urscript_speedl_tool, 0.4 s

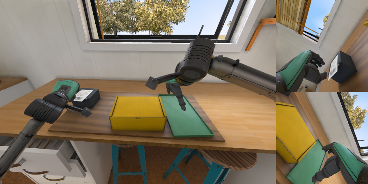R 153 231 339, 33 94 12, -18 -6 98, 95, tips 15 -8 124, 21 102 126, 4 103 125, -13 103 121, -28 101 104. L -311 261 420, -41 66 63, -15 63 -76, 24, tips 15 -27 124, 21 -66 125, 4 -66 125, -12 -67 122, -27 -69 110. Base. Head 0 22. Camera 399, 0 51 86, 100 0 0

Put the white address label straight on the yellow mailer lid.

speedl(in_tool([-0.002, 0.000, 0.001, 0.00, 0.00, 0.00]), a=5) # right
rq_move(2) # right
set_thumb([0.000, 0.000, 0.000]) # right
set_index([0.000, 0.000, 0.000]) # right
set_middle([0.000, 0.000, 0.000]) # right
set_ring([0.000, 0.000, 0.000]) # right
set_little([0.000, 0.000, 0.000]) # right
speedl(in_tool([-0.014, 0.043, 0.044, 0.11, -0.21, -0.17]), a=5) # left
rq_move(192) # left
set_thumb([0.000, 0.000, 0.000]) # left
set_index([0.000, 0.000, 0.000]) # left
set_middle([0.000, 0.000, 0.000]) # left
set_ring([0.000, 0.000, 0.000]) # left
set_little([0.000, 0.000, 0.000]) # left
set_base([0.000, 0.000, 0.000])
set_head([0.00, 0.00])
